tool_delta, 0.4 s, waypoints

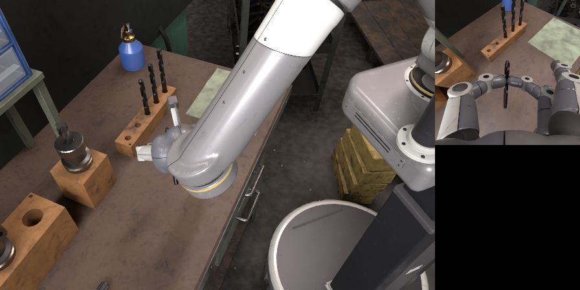R -102 601 508, -29 67 69, 95 9 31, 1, tips 0 -15 158, 30 95 176, 0 10 161, -30 95 176. Camera 1614, 0 76 65, 100 0 0

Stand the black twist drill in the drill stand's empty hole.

R561465535525542483499t500509495i500500500m500487492r500500500
